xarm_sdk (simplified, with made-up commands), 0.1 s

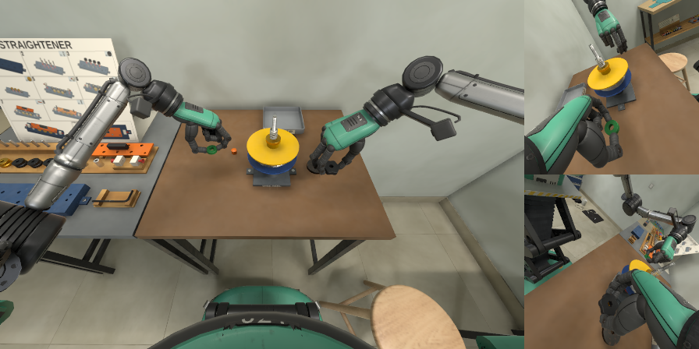R 424 -168 923, -1 0 -100, -17 98 0, 35, tips 15 21 124, 24 71 125, 6 70 125, -10 43 56, -22 41 51. L 485 134 911, -17 -5 -98, -28 96 0, 12, tips 18 -28 107, 17 -64 108, 7 -45 63, -11 -42 56, -22 -42 51. Base. Head 0 45. Camera 143 0 1268, 60 0 -80, 0 -100 0
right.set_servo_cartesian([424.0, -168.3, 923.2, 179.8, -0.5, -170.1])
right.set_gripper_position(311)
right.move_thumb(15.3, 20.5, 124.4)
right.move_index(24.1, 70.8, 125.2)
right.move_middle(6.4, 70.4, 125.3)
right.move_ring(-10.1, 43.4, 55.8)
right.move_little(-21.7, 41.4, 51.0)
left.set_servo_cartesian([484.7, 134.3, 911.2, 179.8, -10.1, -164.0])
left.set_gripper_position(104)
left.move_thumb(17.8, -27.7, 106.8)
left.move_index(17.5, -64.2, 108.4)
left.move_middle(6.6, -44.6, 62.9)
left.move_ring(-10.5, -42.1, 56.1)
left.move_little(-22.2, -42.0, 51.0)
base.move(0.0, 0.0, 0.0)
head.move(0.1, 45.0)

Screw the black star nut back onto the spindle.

right.set_servo_cartesian([425.5, -168.8, 975.0, 179.8, -0.5, -170.3])
right.set_gripper_position(181)
right.move_thumb(16.0, 32.4, 122.3)
right.move_index(22.8, 66.8, 124.4)
right.move_middle(6.3, 65.3, 124.3)
right.move_ring(-10.2, 43.0, 55.8)
right.move_little(-21.2, 41.4, 50.9)
left.set_servo_cartesian([484.8, 133.4, 969.1, 179.8, -10.2, -164.0])
left.set_gripper_position(0)
left.move_thumb(17.3, -31.8, 104.5)
left.move_index(18.6, -55.9, 104.8)
left.move_middle(6.6, -44.6, 62.8)
left.move_ring(-10.7, -42.3, 56.0)
left.move_little(-21.8, -42.0, 50.8)
base.move(-0.1, -0.1, 0.0)
head.move(0.1, 44.9)
